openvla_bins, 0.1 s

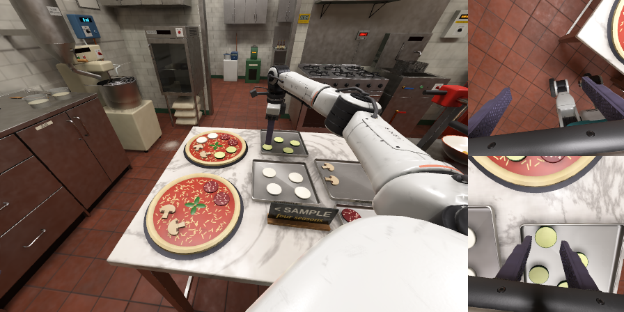R 156 -79 734, 0 79 61, 26 -59 76, 52. L -350 171 160, 0 79 61, 80 -37 48, 128. Base. Head -37 38. Camera 444, 0 -79 -61

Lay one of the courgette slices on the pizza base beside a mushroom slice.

128 131 130 128 128 128 103 128 128 128 128 128 128 255 128 128 128 128 128
